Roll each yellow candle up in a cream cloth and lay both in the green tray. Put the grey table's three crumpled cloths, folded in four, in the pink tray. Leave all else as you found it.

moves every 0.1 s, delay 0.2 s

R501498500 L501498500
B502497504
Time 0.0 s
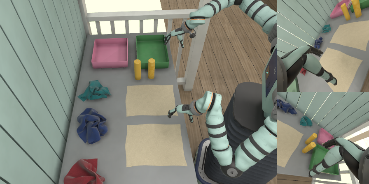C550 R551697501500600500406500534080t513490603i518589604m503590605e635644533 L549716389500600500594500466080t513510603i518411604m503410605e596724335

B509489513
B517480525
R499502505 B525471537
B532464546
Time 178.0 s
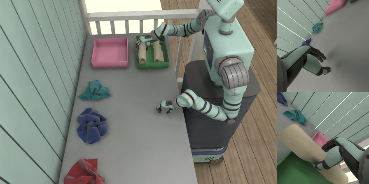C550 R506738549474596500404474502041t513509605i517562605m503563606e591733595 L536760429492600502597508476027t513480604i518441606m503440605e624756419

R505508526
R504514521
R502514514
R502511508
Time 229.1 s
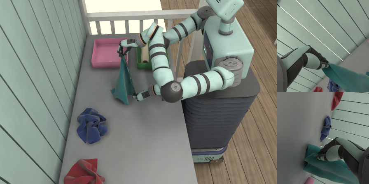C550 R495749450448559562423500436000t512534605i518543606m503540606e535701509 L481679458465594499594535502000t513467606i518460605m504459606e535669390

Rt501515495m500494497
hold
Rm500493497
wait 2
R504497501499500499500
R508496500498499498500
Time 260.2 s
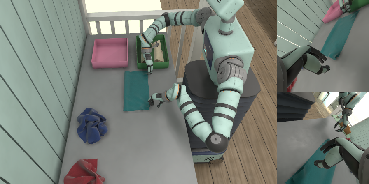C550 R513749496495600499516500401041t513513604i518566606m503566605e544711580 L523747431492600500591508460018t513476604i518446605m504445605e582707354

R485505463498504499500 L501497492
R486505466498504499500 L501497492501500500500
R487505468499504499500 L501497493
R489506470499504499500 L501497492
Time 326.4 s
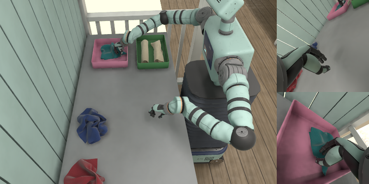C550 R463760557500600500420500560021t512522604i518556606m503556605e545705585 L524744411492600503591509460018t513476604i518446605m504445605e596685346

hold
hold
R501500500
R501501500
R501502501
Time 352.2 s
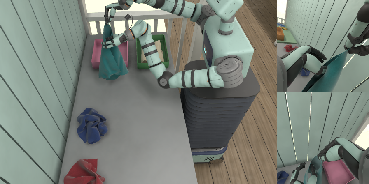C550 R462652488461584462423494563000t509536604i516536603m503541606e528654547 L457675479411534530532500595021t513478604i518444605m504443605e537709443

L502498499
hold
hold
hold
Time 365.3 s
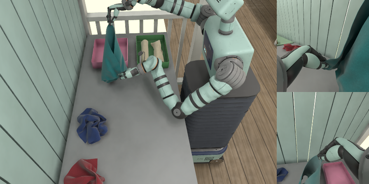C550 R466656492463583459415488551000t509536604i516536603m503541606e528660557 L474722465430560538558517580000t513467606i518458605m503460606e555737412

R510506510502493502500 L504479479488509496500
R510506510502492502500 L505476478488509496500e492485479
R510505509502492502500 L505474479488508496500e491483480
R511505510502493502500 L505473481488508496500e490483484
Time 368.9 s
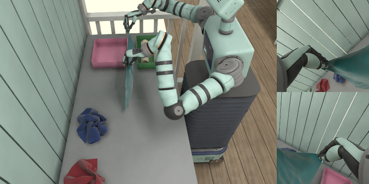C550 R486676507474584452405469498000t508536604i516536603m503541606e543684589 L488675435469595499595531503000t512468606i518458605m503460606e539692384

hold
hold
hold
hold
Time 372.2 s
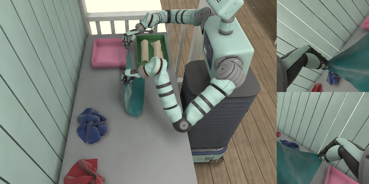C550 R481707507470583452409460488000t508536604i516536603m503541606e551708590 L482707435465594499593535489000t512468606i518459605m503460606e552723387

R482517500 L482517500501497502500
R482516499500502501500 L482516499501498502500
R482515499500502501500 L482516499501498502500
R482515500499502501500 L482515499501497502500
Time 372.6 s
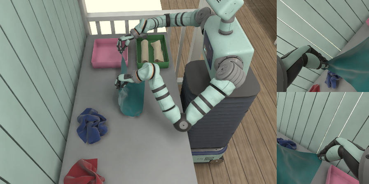C550 R473714507470583452409461490000t508536604i516536603m503541606e551712587 L475714435464593499593536492000t512468606i518459605m503460606e553725389

R482514500499502502500 L483514500501498502500
R482514500 L483513500501498503500
R483513500499502501500 L482513499501498503500
R483512499499502502500 L482513499501498502500
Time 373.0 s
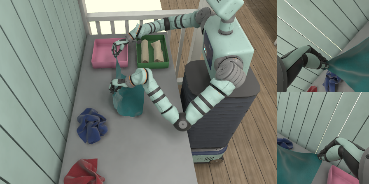C550 R463723507467582452409459493000t508536604i516536603m503541606e549716581 L465722434461592498592539496000t512468606i518459605m503460606e553727391

R482513500500502502500 L482512499502497502500
R482512500499502501500 L483512500502497503500
R483511500499502501500 L484511500501498503500
R487509500500502502500 L486508500
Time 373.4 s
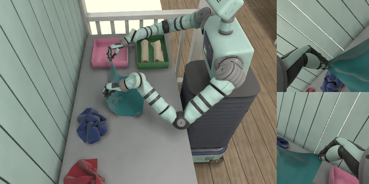C550 R454729507465580452410458496000t508536604i516536603m503541606e547718576 L456729434458591499591542500000t512468606i518459605m503460606e552727394

R491506499 L491505500501499502500
R496502500 L497502500
hold
L501498500
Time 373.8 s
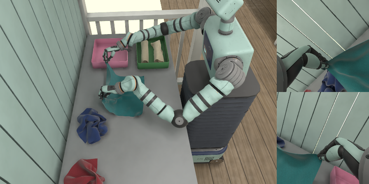C550 R449733506463580452410456497000t508536604i516536603m503541606e545719573 L451732434456590499590544502000t512468606i518459605m503460606e551727395

hold
hold
hold
hold
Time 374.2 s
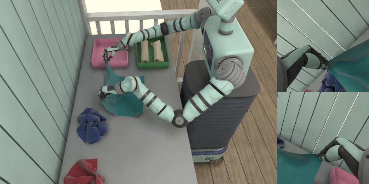C550 R449732507463580452410456497000t508536604i516536603m503541606e545719573 L451732434456590499590544502000t512468606i518459605m503460606e551727395

R507498500 L506498500
R513498500500501500500 L512498500
R519498500 L518498500
R523499500501500500500 L522499499
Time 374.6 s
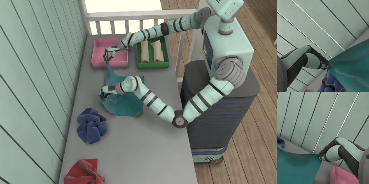C550 R452732507462580453410456498000t508536604i516536603m503541606e547721574 L453732434456590499590544502000t512468606i518459605m503460606e552728395

R525500500502500500500 L523500499
R525500500502501500500 L523501500e512507493
R525501500 L523503500
R525502499 L523504499
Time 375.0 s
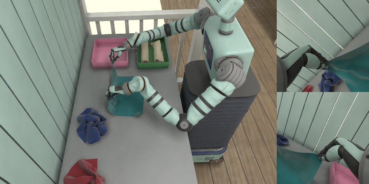C550 R462733507462581455410456498000t508536604i516536603m503541606e553725577 L463733434456590499590544502000t512468606i518459605m503460606e558732392

R526505499 L523507500
R526508500 L523510500
R525510500 L523511500
R525511500 L521512500
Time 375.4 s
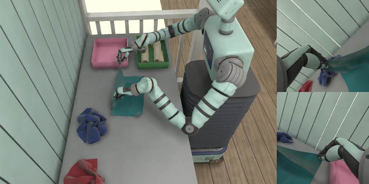C550 R474736507462581455410456498000t508536604i516536603m503541606e561730580 L473736434456590499590544502000t512468606i518459605m503460606e566737390

R524512500 L519512500
R522512500 L518512499500500499500
R520512500500500499500e514506504 L517513499500500498500e513505495
R519512500 L516514500e512504495
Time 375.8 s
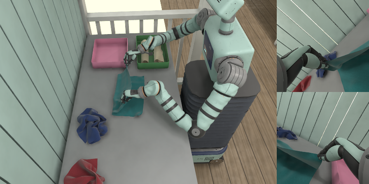C550 R483741507462581455410456498000t508536604i516536603m503541606e567734581 L481741434456590499590544502000t512468606i518459605m503460606e572740389

R519513500501500499500 L515514500500500499500
R518513500500500498500 L514513500500500499500
R516513500 L513512500500500498500
R515513500500499499500 L512512500
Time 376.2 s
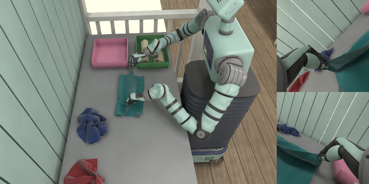C550 R492748507463582455409458498000t508536604i516536603m503541606e576739583 L489749434458591499591542502000t512468606i518459605m503460606e580744387

R515512500 L512511500
R513511500 L512510500
R512511500 L511510500
R512511500 L510510500
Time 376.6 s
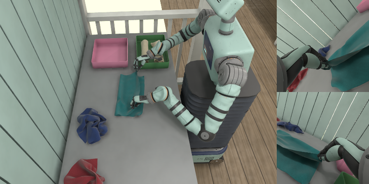C550 R498754507464582455409459498000t508536604i516536603m503541606e583741583 L494755434459591499591541502000t512468606i518459605m503460606e586745386

R511511500 L510510500
R510510500 L509508500
R509509500 L507507500
R507508500 L506507500e504499497
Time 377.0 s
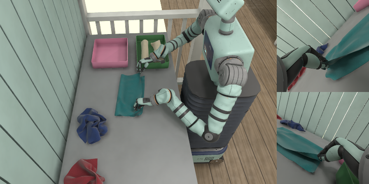C550 R503759508464582455409459498000t508536604i516536603m503541606e589743583 L498759434459591499591541502000t512468606i518459605m503460606e591747386

R506507500 L505507500
R505506500 L505506500
R504505500 L504504500
R503503500 L502502500
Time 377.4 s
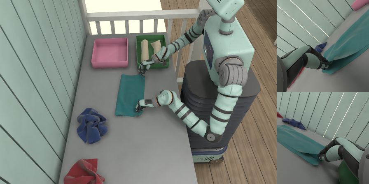C550 R505763507464582455409459497000t508536604i516536603m503541606e593744582 L500763434459591499591541502000t512468606i518459605m503460606e593747385

hold
hold
hold
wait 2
Rt505506497i501499499m501499498 L502498500t501488496i499503498m500500498
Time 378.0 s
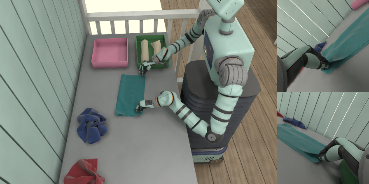C550 R506764507464582455409459497000t508536604i516536603m503541606e593745582 L500764434459591499591541502000t512468606i518459605m503460606e593747385

Rt504496499i502510502m500508500 Lt501499498i499494500m500492499
Rt504489500i501517503m500512500 Lt501507498i500486501m500487499
Rt504488501i501518502m500512500 Lt501509498i500487499m500486500
Ri500513501 Lt500509500m500492501
Rt501496500i500506499m500503499 Lt500504501i500497500
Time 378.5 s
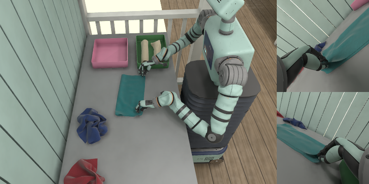C550 R506764507464582455409459497005t511530604i518546606m503550606e593745582 L500764434459591499591541502007t513470604i518451606m503451605e594747385

Rt500499500 Lt500501500
hold
R502498501i500501500 L502498500
R503498501m500500501
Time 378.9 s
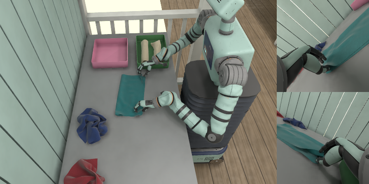C550 R506764507464582455409459497018t513524604i518554605m503555605e593745582 L500764434459591499591541502018t513476604i518445606m503445606e594747385

R503498500 L502498500
L502499500
hold
hold
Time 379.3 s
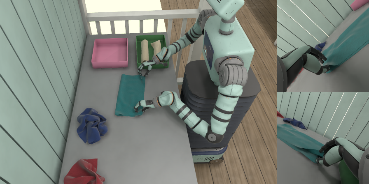C550 R506764508464582455409459497018t513524605i518555605m503555606e594745582 L501764434459591499591541502018t513476604i518445606m503445606e594747385

L501498500
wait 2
R504498501501501499500 L503499500
R507498502 L506498500
R509496502501500499500 L509496499500500499500
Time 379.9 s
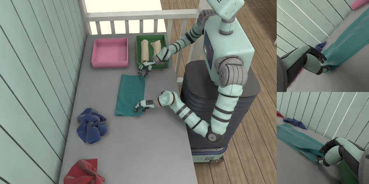C550 R507764508465583456409460498018t513524605i518555605m503555606e594745582 L501764434459591499591541502018t513476604i518445606m503445606e594747385

R510494502502500498500e501496505 L511495498500500498500
R510493500502500498500e500497504 L511495498
R509492499503500499500e498498503 L511494497500500499500
R507490497506496499500e491495505 L510492496499502497500
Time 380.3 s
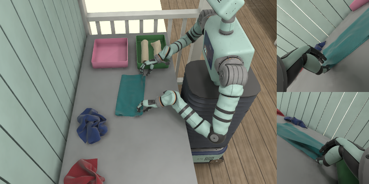C550 R510762509466584458408462497018t513524605i518555605m503555606e596744583 L505762434461592499592539502018t513476604i518445606m503445606e596747384

R505487495509492499500e482491508 L509490495498504496500
R505484493511491500500e476489508 L509487493498505496500
R504481492511491500500 L509485492498506495500
R502478491510491499500 L508481490498507495500
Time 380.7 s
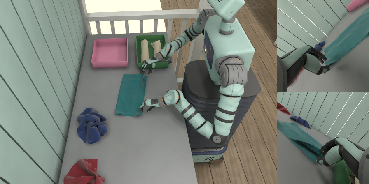C550 R513758507470589465408463486018t513524605i518555605m503555606e592742585 L509759432465594499594535498018t513476604i518445606m503445606e598745381

R502477490510491499500 L507479489498506495500
R501480491509493500500 L506482490499505496500
R501485493506495500500 L504486493499504497500
R501491496503497500500 L503492497
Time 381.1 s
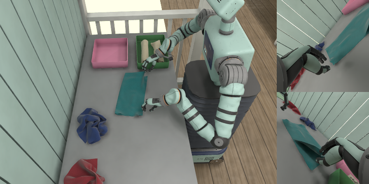C550 R514749503474594477411468467018t513524605i518555605m503555606e577736586 L513751427472596500595527487018t513476604i518445606m503445606e596738372

hold
L501498500
hold
hold
hold
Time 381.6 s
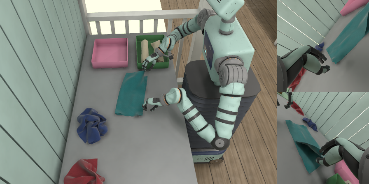C550 R514747502475594479412469464018t513524605i518555605m503555606e574735585 L514749426474597499595526485018t513476604i518445606m503445606e595737371

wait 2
R502502503500501500500
R503506507499502501500
R504510510498502501500
R505514512497503501500
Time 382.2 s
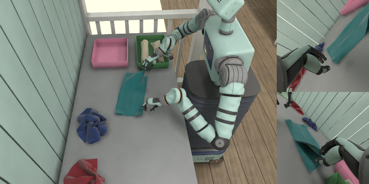C550 R514748503475594479412468465018t513524605i518555605m503555606e575736586 L513749426474596499595526485018t513476604i518445606m503445606e595737371

R505514512497503502500
R504513510498503502500
R503512505498502501500
R502511502
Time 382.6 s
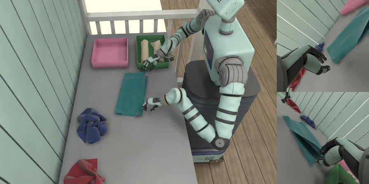C550 R516755509471593476411465471018t513524605i518555605m503555606e586737590 L514749426474596499595526485018t513476604i518445606m503445606e595737371

R501511501500501500500
R501510500
R501509500
R501508500
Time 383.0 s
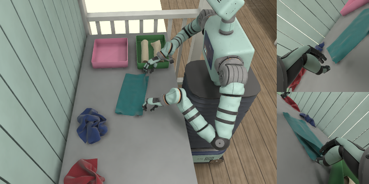C550 R516760509471592475411465472018t513524605i518555605m503555606e589738589 L513749426474597499595526485018t513476604i518445606m503445606e595737371

R501505500
R500503500
hold
hold
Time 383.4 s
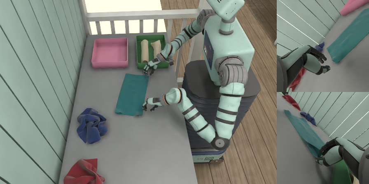C550 R516764509471592475411465472018t513524605i518555605m503555606e590739588 L514749426474596499595526485018t513476604i518445606m503445606e595737371

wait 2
Rt504501500i500504501
Rt523511498i501520501m500510503
Rt538527487i503544493m500538502
Rt538541474i504553481m500554494
Rt518548464i503539480m501557479
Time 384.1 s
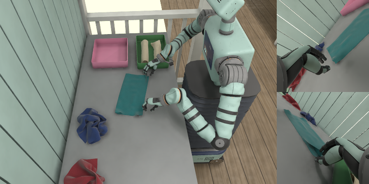C550 R516764509471592475411465472023t527529604i518568607m503561608e590739588 L514749426474596499595526485018t513476604i518445606m503445606e595737371

Rt498540468i502520485m501535481
Rt488524481i501508493
Rt492509494i500506495m500507493
Rt494503500i500504496m500504495
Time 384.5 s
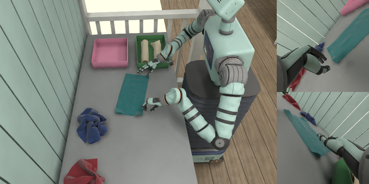C550 R516764509471592475411465472025t555581565i522615587m504623592e590739588 L514749426474596499595526485018t513476604i518445606m503445606e595737371

R500496499501499500500t497502500i500503497m500503496
R498491497502496500500e485493504
R495484493504493500500e474487505
R492479490507490499500e465484503
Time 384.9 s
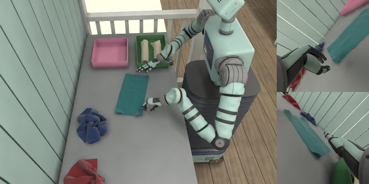C550 R516763508471593476411465471025t547587563i522620582m504628586e587738589 L514749426474596499595526485018t513476604i518445606m503445606e595737371

R490479487508488498500
R490483486507486498500
R489487485506485498500
R488489483505485497500
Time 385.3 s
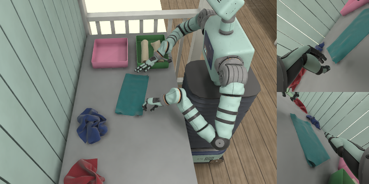C550 R512756505476595481416469456025t547587563i522621581m504629585e575732589 L513749426474596499595526485018t513476604i518445606m503445606e595737371

R487490481505485496500
R487491480505485496500
R487492480505485497500
R487492480505485497500
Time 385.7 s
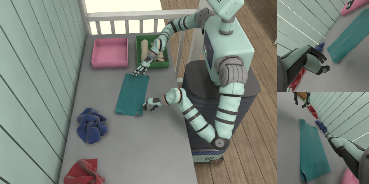C550 R507752497484598485427478435025t547587563i522621581m504629585e559723587 L514749426474596499595526485018t513476604i518445606m503445606e595737371

R487493479505485496500
R487494479504484496500
R488494480504484497500
R489496482505485497500
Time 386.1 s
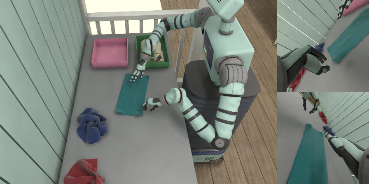C550 R500749486493599491446489416025t547587563i522621581m504629585e543712576 L514749426474596499595526485018t513476604i518445606m503445606e595737371

R490498483504486498500
R491500484502487499500
R492504486502488499500
R492510487502489500500
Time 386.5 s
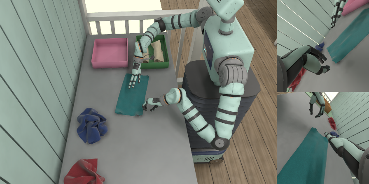C550 R495748478499600497467497406025t547587563i522621581m504629585e535708566 L513749426474596499595526485018t513476604i518445606m503445606e595737371

R494511489501491500500
R496509492500493500500
R498505496500495501500
R500501499
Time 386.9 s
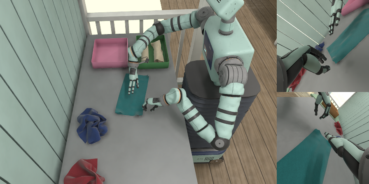C550 R492752473500600499481499402025t547587563i522621581m504629585e533709558 L513749426474597499595526485018t513476604i518445606m503445606e595737371

hold
hold
hold
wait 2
R500499502
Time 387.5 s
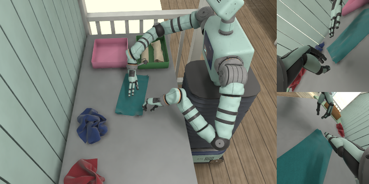C550 R491754472499600499485499401025t547587563i522621581m504629585e533710556 L514749426474596499595526485018t513476604i518445606m503445606e595737371

hold
R501498501
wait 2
Rt503499501i500498502m500500501
Rt516484510i499492509m500495506
Rt518460525i497485514m500482514
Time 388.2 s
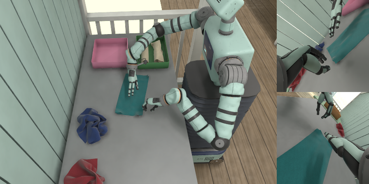C550 R491754472499600499485499401025t547587563i522621581m504629585e533710556 L514749426474596499595526485018t513476604i518445606m503445606e595737371

Rt499436537i496478517m500473517
Rt463424533i497478514m500468513
Rt451439518i498483509
Rt465463503
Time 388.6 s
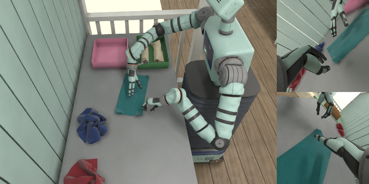C550 R491754472499600499485499401044t564552586i520606595m504612599e533710556 L514749426474596499595526485018t513476604i518445606m503445606e595737371

Rt485482497
Rt492493498
R501500501t494506500i500494501m500494500
R501503501t496514501i500489501m500488500
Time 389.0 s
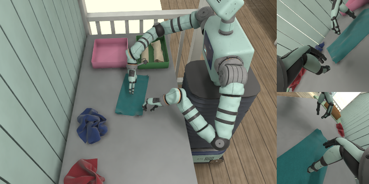C550 R491754472499600499485499401080t518491604i518589604m504590605e533710556 L514749426474596499595526485018t513476604i518445606m503445606e595737371

R501506501t498514501i500488501m500489500
R501508500t499510500i500489500m500489500
R501509500t500504500i500496500m500495500
R501509501t500502500i500496500m500495500
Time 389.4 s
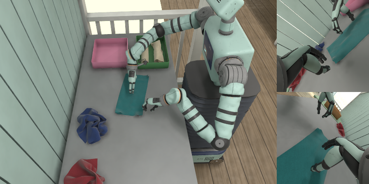C550 R491756472499600499485499401065t513502605i518579605m504580605e534711556 L514749426474596499595526485018t513476604i518445606m503445606e595737371

R501508501t500503500i500499500m500499500
R502507500t500511499i500494500m500498499
R501506500t500501500i500499500m500499500
R501505501t500497500m500498500
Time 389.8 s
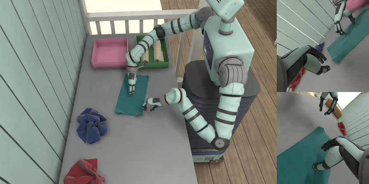C550 R491761472500600499485499401053t513508605i518572605m504574605e535714555 L514749426474596499595526485018t513476604i518445606m503445606e595737371

R501504501
R501504501
R501503501
hold
